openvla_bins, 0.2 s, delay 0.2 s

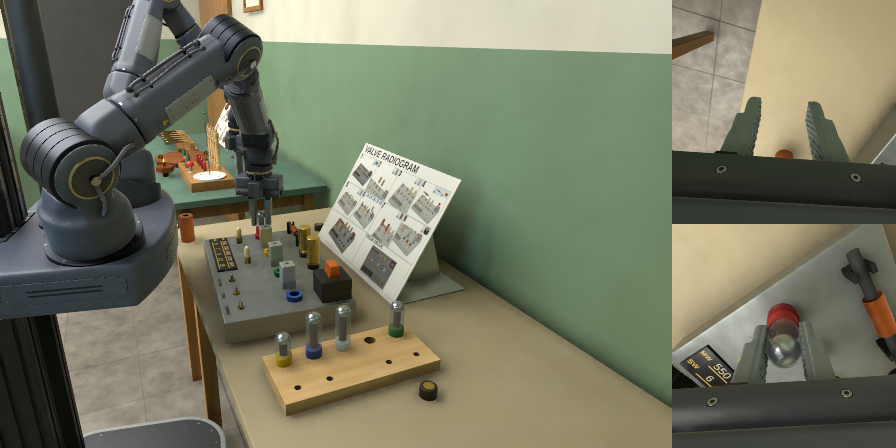R -192 -8 1264, -1 93 36, 99 6 -14, 26. L -273 -148 1450, 0 94 35, 58 29 -76, 39. Base. Camera 538, 1 -94 -35

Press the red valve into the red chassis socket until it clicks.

128 126 127 128 128 128 39 128 128 128 128 128 128 90 128 128 128
